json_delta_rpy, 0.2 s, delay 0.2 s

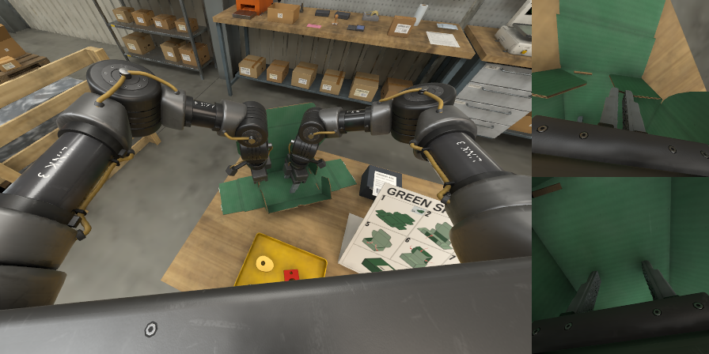R 520 -140 16, -2 13 -99, -99 -15 0, 62. L 520 -15 81, 22 -4 -97, 97 14 22, 9. Base. Head -5 55. Camera 114 -6 646, 58 -5 -82, -9 -100 0

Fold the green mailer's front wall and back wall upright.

{"right": {"position": {"x": -1.3, "y": -2.9, "z": 14.0}, "rotation": {"roll": -0.2, "pitch": -0.7, "yaw": 0.3}, "grip": 0.60}, "left": {"position": {"x": -2.1, "y": -0.9, "z": -1.4}, "grip": 0.06}}
